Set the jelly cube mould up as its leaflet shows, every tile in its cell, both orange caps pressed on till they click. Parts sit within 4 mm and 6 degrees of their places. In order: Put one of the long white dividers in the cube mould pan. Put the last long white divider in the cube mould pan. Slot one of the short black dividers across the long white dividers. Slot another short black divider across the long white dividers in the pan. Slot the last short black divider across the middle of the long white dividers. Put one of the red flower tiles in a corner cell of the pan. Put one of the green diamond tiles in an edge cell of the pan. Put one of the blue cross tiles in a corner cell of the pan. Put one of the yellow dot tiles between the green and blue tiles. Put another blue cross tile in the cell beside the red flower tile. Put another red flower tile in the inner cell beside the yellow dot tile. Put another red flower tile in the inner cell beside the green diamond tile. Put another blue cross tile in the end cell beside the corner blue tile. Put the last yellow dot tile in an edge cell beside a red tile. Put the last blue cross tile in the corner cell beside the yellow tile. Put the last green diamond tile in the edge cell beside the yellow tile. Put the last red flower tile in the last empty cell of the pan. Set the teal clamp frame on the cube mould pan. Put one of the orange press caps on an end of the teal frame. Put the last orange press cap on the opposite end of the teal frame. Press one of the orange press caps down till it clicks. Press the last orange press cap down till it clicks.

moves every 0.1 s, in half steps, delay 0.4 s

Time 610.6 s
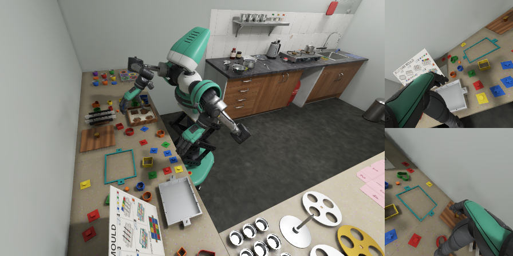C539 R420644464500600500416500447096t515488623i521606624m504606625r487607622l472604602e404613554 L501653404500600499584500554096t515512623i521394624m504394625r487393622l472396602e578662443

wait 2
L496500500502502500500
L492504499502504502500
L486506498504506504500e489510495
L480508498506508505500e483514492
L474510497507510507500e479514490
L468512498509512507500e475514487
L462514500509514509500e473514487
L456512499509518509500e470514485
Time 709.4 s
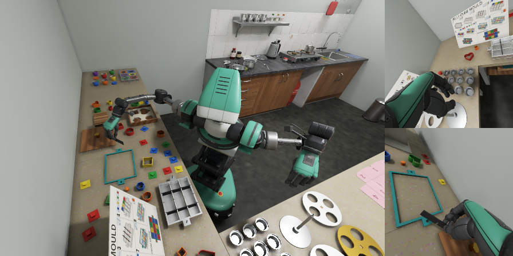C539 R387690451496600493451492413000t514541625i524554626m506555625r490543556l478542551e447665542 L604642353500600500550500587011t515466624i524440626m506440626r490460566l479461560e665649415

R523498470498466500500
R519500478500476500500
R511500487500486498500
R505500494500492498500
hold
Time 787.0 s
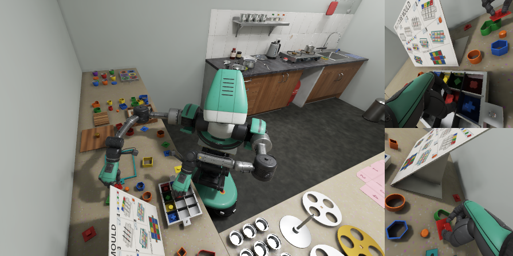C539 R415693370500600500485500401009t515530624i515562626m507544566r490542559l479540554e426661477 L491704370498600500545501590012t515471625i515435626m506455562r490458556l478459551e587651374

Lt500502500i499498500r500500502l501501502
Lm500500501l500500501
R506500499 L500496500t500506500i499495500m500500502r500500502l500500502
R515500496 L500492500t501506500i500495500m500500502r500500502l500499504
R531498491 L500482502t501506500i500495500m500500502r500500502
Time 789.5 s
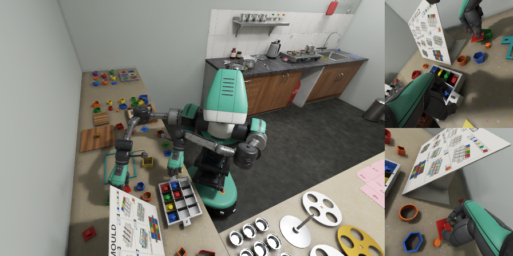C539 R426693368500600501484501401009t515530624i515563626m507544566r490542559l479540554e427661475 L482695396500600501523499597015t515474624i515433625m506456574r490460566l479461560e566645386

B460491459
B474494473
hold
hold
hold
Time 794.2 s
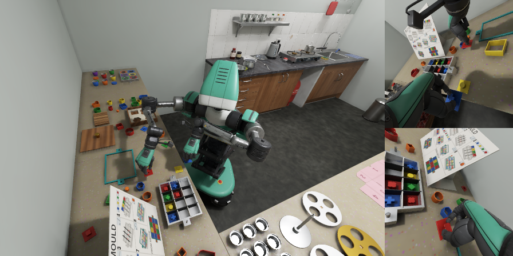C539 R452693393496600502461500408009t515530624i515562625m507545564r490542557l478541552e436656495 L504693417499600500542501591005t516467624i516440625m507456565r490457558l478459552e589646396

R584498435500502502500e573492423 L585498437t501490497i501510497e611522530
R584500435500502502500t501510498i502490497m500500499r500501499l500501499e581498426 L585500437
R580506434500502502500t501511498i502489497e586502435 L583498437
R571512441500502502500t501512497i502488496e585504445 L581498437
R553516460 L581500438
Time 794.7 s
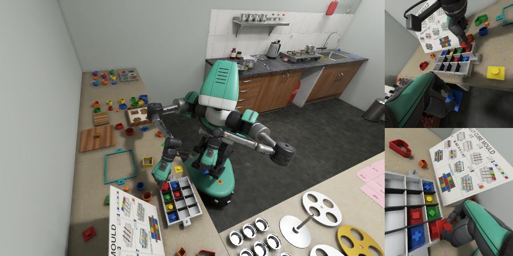C539 R475693374494600503459500409009t515530624i515562625m507545564r489542557l478541552e451653472 L528693399500600500542500591005t516467624i516440625m507455563r490457556l478459551e620651397

R533514475498500502500 L572500446
R513506487t501509497i501491497 L553498462
Rt500506499i500495499 L531498475
Rt500505499i500496499m500500502r500499501l501499501 L513498489t500492498i501509497
R498500502t501505499r500499502l501499502 Lt500495498i501506498
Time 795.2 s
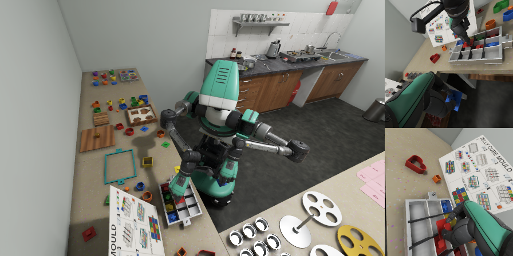C539 R495695358492600504457501410007t515531624i516561625m507545563r490543556l478542551e472654456 L551693382500600500542500591005t516467624i516440625m507455563r490457556l478459551e646658410

Rm500499503 L500500500t500496499i501504499m500501502r500500501l500500501
Rr500500502 Lm500501503r500501502
Ll501501502
Lm500500502
R500502500500492502500
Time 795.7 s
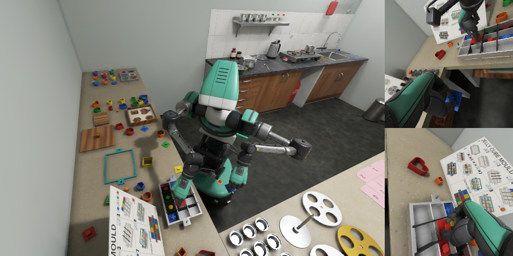C539 R497696357492600503457500410008t515530624i515562625m507545564r490542557l478541552e475655455 L559693376500600500542500591005t515467624i516440625m507455563r490457556l478459551e652660415

R502504498500482504500 L500498502500500502500
R504506498500482504500
R502506500
R500508500
R500508500
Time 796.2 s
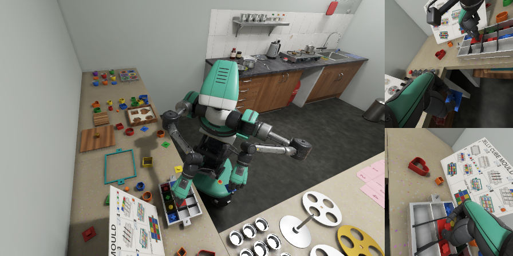C539 R497697357491600503460499409007t516530624i515562625m507544566r490542559l478541553e474655455 L559693375500600500542500591005t515468624i516439626m507456566r490458559l479460553e652660415

R500510502
R500510502
R500510500
R500510500
R502510500
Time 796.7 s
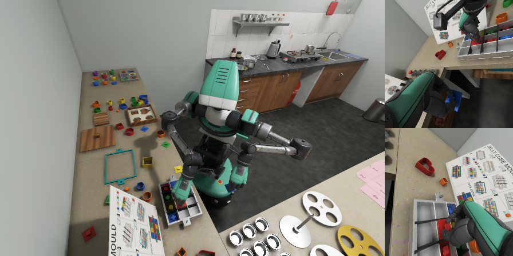C539 R497699356489599502467498406007t516530624i515562625m507544566r490542559l478541553e473656456 L559693376500600500542500591005t515468624i516439626m507456566r490458559l479460553e652660415

R500510502
R500506502
R500502500
hold
hold
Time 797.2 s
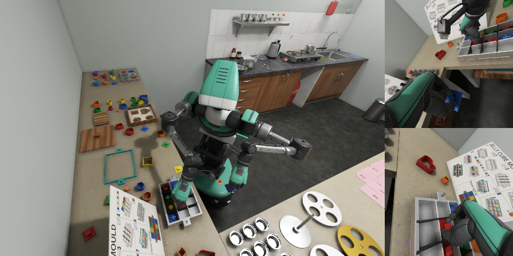C539 R497702356489599502467498406007t516530624i515562625m507544566r490542559l478541553e473658456 L559693376500600500542500591005t515468624i516439626m507456566r490458559l479460553e652660415

Rt500503499i501497499
Rt500501500i500499500
Rt500499500i500501500
Rt500499500i499502500
Rt501498500i500503500
Rt501497500i500504500
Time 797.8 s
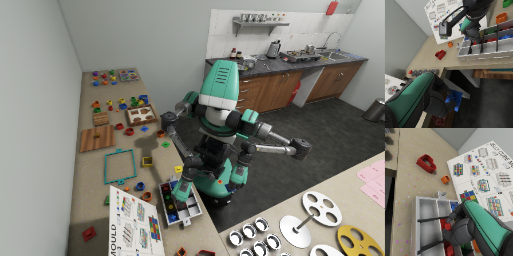C539 R497703356489599502467498406007t516530624i515562625m507544566r490542559l478541553e472658456 L559693376500600500542500591005t515468624i516439626m507456566r490458559l479460553e652660415

Rt501495500i500507500
Rt501495500i499508501 Lt502496499m500500501r500500501l500500501
Rt501495500i499508501
Rt501495500i499509501
R502500500t501491500i499513501m500500502r500500502l500500502
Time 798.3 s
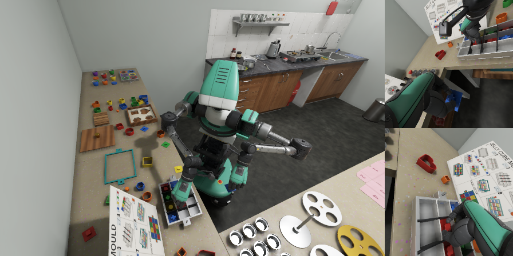C539 R497703356489599502467498406009t515528624i516562625m507544566r490542559l478541553e472658456 L559693376500600500542500591005t515468624i516439626m507456566r490458559l479460553e652660415

R502494498t501490501i499515501m500501503l500500503
R502486498t501490501i499515501m499501504l501498505
R504476498t501491501i500514501m499501504r500500502l501498503
R504468502t500491501i500513501m500500502r500500502l501499503
R498468514t500496501m500500502r500500502e489478509
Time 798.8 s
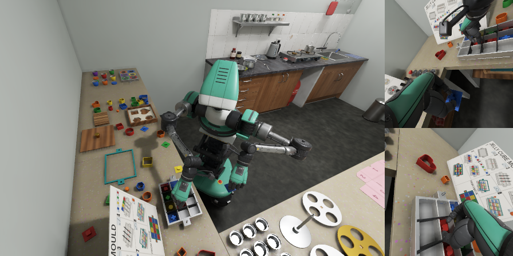C539 R496703357489599502467498406013t515526623i515565624m507544566r490542559l478541553e472658456 L559693376500600500542500591006t517468624i516439626m507456567r490458560l478460554e652660415

R493472531498502498500t499506500i500498500m500499503r500498504l500500502
R490486557498506496500i500489500 Lt499495499
R487496579498506496500
R486498591500506496500t500503500i500498500
R485498597501508494500t501509499i501495499m500500499r500500498l501500498e433494557 L496500498
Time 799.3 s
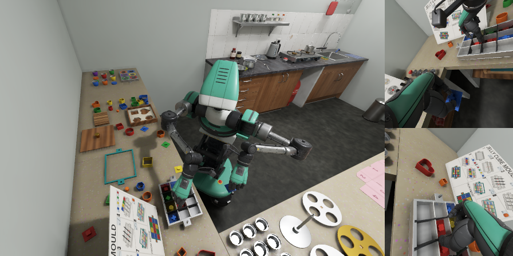C539 R497696357489599502467498406032t516515625i515581625m506545571r490542563l479539559e472655456 L559693375500600500542500591006t517468624i516439626m507456567r490458560l478460554e652660415

R485498599501508494500t500502500i500497500m500500501r500501500l501500500e437494561 L483500490
R485500601501506494500i500494499m500500501e443498564 L462498482
R485500601501506494500i499500500m500500501r500500501l500500501e449502565 L433498469
R485502597501508494500e455502565 L414498458
R486514591501508494500e461508562 L405502453t501494498i500506498
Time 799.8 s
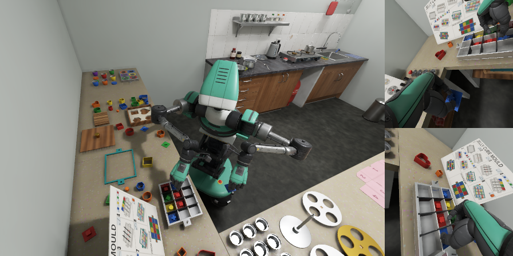C539 R494694378493600500461498408019t515524624i515573625m506544574r490540566l479539560e454653469 L559693375500600500542500591005t515468624i516439626m507456567r490458560l478460554e652660415

R488520575 L401498451i501507498m500500499r500500499l500500499
R492524551502504496500 L401500451t502492498i501508498m500500498r500499498l500499498e404486459
R495520530 L401498451t501491498i501509497m500500497e407484470
R499512512 L401498451498500502500t501490497i501510496r500499498
L403500451i502511496m500499498r500499498l500499499
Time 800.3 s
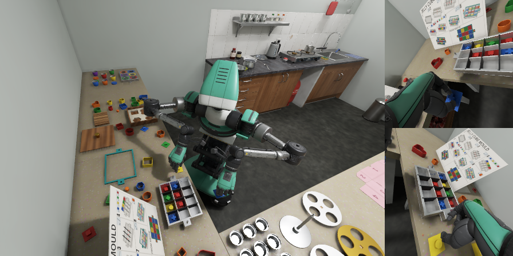C539 R490696404498600499455498411017t515524624i515570625m506543574r490540566l479539560e440653487 L540693366500600501542500591005t515468624i516439626m507456567r490458560l478460554e635657402

L405508453498500504500t501489497
L416512459
L441518469
L466516482
L487510493
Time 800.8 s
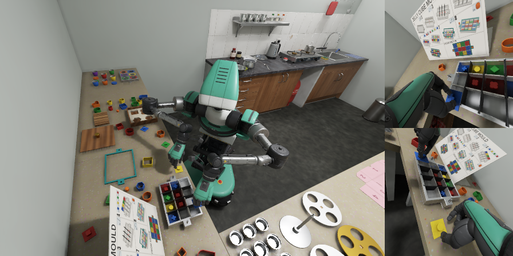C539 R489700412500600500454500411017t515524624i515570625m506543574r490540566l479539560e437655493 L513693353500600501542499591005t516467624i516440625m507455564r490457557l478458552e607654394

Lt500493498i500506498l501500499
Lt500496499i500504499l501501500
Lm500501502r500501501l501501501
L502500500498500500500r500501502l501501502
L504504498494500495500m499501503
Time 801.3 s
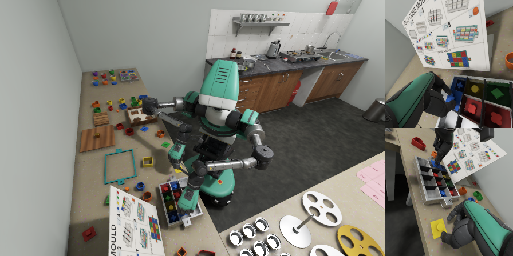C539 R489700412500600500454500411017t515524624i515570625m506543574r490540566l479539560e437655492 L499697346499600501542500591005t516467624i516440625m507455563r490457556l478458551e592656393

L506506499493500493500e496492500
L506506499493500493500
L504506498m500500501r500501501l500500501
L502506500
L500510502
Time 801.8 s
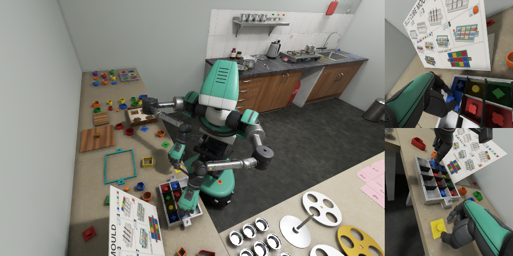C539 R489700412500600500454500411017t515524624i515570625m506543574r490540566l479539560e437655492 L500698345500600498542502591005t516467624i515439625m507456565r490458558l479459553e592656393

L500510502
L500510500
L500512500
L502512500
L502510500
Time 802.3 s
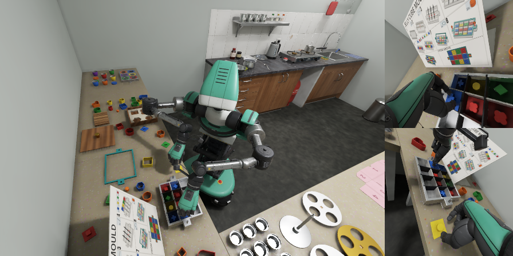C539 R489700412500600500454500411017t515524624i515570625m506543574r490540566l479539560e437656492 L500700345503600495542503590005t516467624i515439625m506456567r490459559l479459554e592656393

L500510500
L500508502
L500504502
L500500500
hold
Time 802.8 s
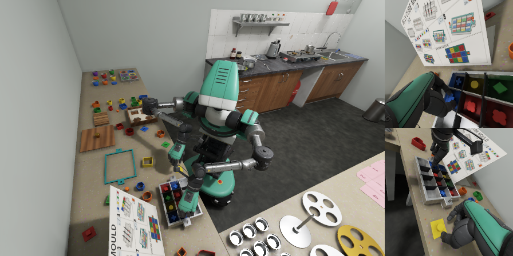C539 R489700412500600500454500411017t515524624i515570625m506543574r490540566l479539560e437656492 L501703345503600495542503591005t516467624i515439625m506456567r490459559l479459554e592657393

hold
R508512501
R514524500
R510530499
R504528500
